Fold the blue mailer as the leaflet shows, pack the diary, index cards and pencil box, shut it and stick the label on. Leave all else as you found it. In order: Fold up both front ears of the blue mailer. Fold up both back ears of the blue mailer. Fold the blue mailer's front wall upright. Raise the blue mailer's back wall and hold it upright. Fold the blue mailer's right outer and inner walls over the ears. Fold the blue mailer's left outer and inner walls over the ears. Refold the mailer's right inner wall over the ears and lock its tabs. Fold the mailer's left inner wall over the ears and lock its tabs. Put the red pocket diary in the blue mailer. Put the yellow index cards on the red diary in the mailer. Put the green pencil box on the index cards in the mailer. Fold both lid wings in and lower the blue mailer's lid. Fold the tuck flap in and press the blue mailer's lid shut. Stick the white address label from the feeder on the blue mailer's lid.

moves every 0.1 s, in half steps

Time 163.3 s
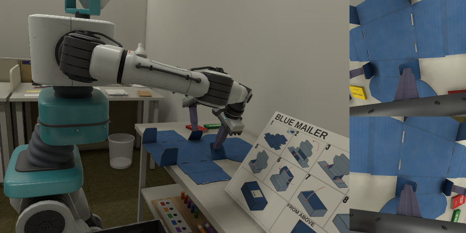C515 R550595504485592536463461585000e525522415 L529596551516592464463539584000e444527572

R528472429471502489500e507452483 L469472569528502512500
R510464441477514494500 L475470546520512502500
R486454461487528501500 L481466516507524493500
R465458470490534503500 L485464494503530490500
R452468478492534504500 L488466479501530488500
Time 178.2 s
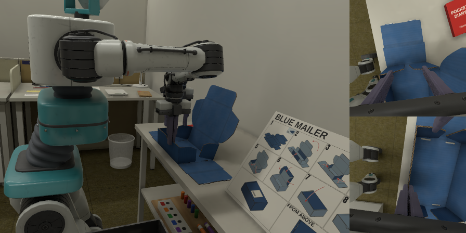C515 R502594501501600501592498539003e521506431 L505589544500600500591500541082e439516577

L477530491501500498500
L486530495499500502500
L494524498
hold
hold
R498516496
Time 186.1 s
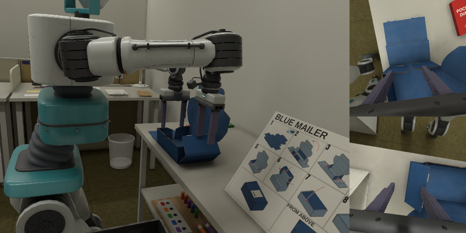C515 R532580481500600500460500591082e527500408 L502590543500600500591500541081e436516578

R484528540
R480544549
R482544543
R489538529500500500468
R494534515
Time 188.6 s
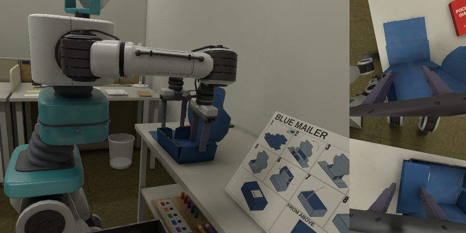C515 R528592494495599513459486590067e527510412 L503590543500600500591500541082e436516578

R503506500530500514500
R501502506524500512500
R496496517511500505500
R493494524502500501497
R491494523
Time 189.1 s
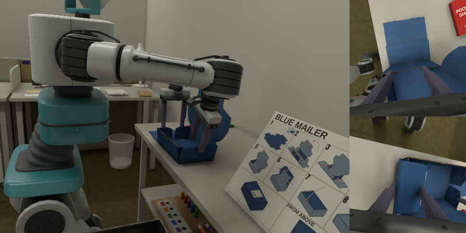C515 R527592496487595529461469586067e528514404 L503590543500600500591500541082e437516578

R493500517495500497493
R497506508483500490500
R500508503476500488500
R500506500485500494500
hold
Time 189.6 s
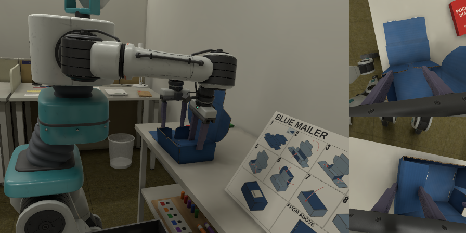C515 R526592499493598517459482590060e527511414 L503590543500600500591500541082e437516578

hold
hold
hold
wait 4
R501502498
hold
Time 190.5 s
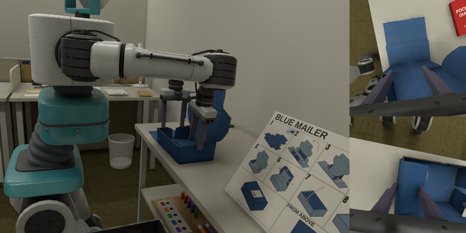C515 R526592498493598517459482590060e527512413 L503590543500600500591500541082e437516578

R500502500
hold
R500504500495500497494
R502508497481500492500
R503516495475500490492
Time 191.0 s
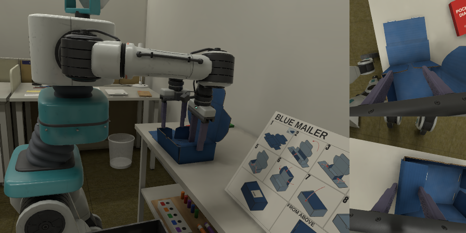C515 R526594498497600508459491591060e526511417 L503590543500600500591500541082e437516578

R503526495483500493500
R503534495493500495500
R502536497
R500530500
hold
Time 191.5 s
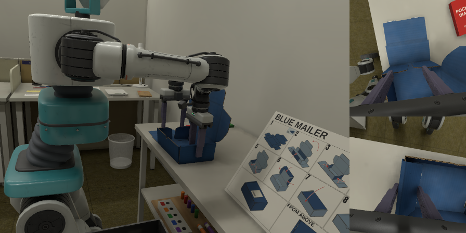C515 R527601497499600503459497591052e524513423 L503590543500600500591500541082e437516578

R500506500498500499500
hold
hold
R501518498
R502532497500500500486
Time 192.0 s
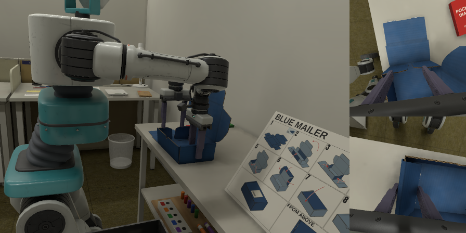C515 R527603497500600502459498591052e524514423 L503590543500600500591500541082e437516578

R503526495
R506510492500500500474
R508502489
R508500486500500500462
R505498489
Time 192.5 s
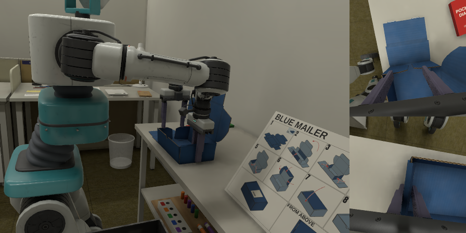C515 R528606494500600503459497591019e525516421 L503590543500600500591500541082e436516578

R505498493500500500490
R505500493498500499491
R503500495498500499492
R501500498500500500495
R501498498500500500495
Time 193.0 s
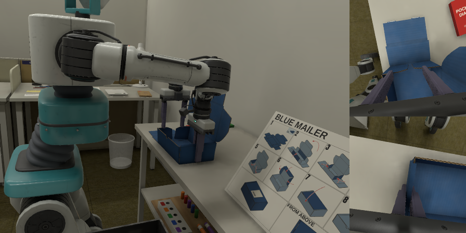C515 R529606493500600502459498591009e525516420 L503590543500600500591500541082e437516578

R501498498502500501495
R502498501
R500498503
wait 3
R500496503
R499494504
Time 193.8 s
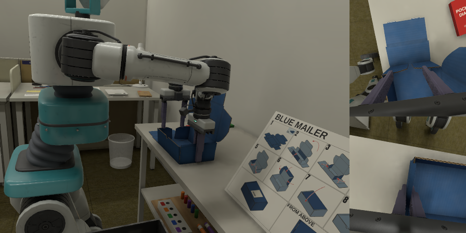C515 R529606492501600500458500591009e525516420 L503590543500600500591500541082e437516578

hold
hold
hold
R499502504
R500504507
R499510504
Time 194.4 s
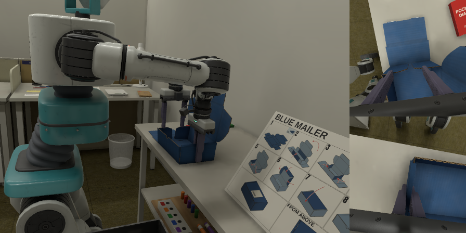C515 R529606493501600501458499591009e525516421 L503590543500600500591500541082e436516578

R498516503
R499522502
R499528502
hold
hold
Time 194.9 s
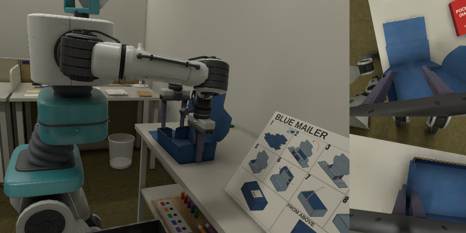C515 R529606493501600501458499591009e524516421 L503590543500600500591500541081e437516578

R499518502
R499510502503500502517
R499508502
hold
hold
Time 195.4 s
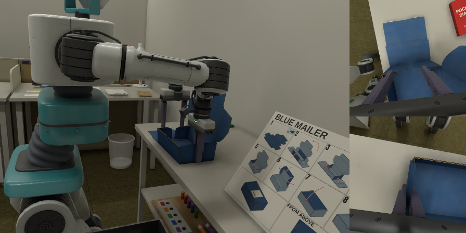C515 R529606493500600501458499591014e525516421 L503590543500600500591500541081e436516578

hold
hold
R500494497
R501456498e505468493
R501416498
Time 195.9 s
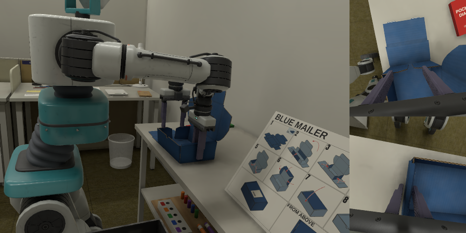C515 R529600493500600503458497591026e525514420 L503590543500600500591500541082e436516578

R501408498
R502422497497500500500
R503456492490500497500
R505486489483500493500
R506500487479500492500
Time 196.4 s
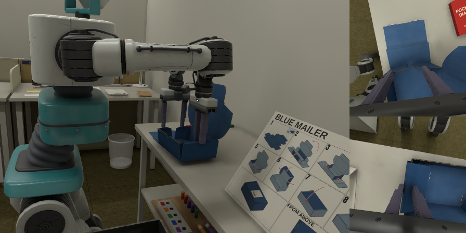C515 R530586491503600494458507591026e525504421 L503590543500600500591500541082e437516578

R508502486480500493500
R504514491489500495500
R502524497
R501526498
R502530494
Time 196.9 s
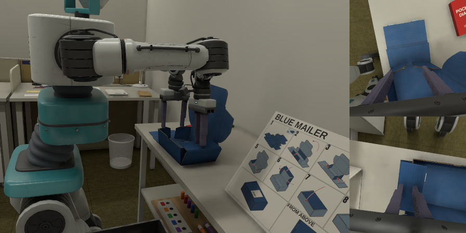C515 R530589490506599488459513590026e523504425 L503590543501600500591499541082e437516578

R504534491
R505538489
R506538487
hold
hold
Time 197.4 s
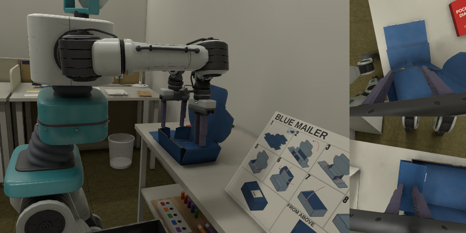C515 R530589491505599490459511590026e524505425 L502590544501600500591499541081e436516578

R506504485491500499540
R506470485491500499540
R503440492496500499540
R501428498501500498540
R505464493509500504540
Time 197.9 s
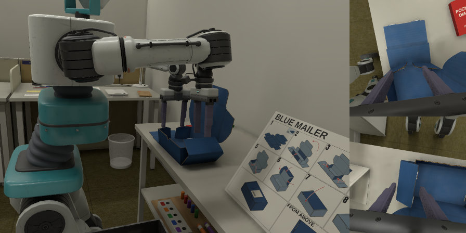C515 R531577489506599489459512590066e524499423 L503590543501600500591499541082e437516578

R508504486522500511538
R509524484527500514500
R505528489530500514500
R500532500530500514500
R497534508530500514500
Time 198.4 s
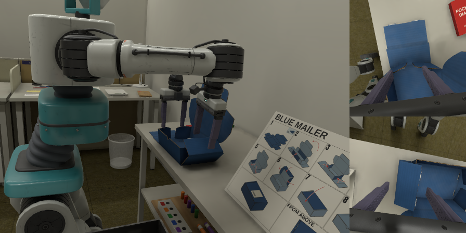C515 R532584486493599515459483590104e528506404 L503590543501600500591500541082e436516578

R495534514528500512500
R494532515528500512500
R492530519528500515500
R493528517527500514500e494534467
R497518510517500507500e495520479
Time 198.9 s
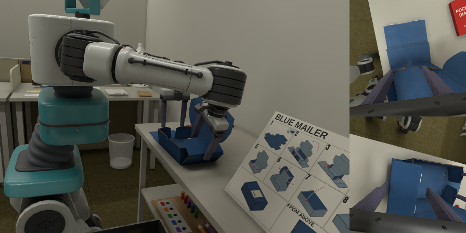C515 R530592490481590540462456582104e527517392 L503590543500600500591500541082e436516578

hold
hold
R500502500
hold
hold
R500502500
hold
hold
R500502500
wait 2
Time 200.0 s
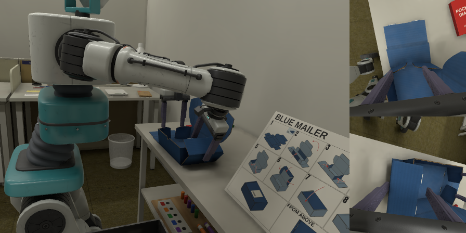C515 R530592490481589540462455581104e527518391 L503590543500600500591500541082e437516578

R499492509
R495484518
R492480526
R492482526500500500466
R494492515
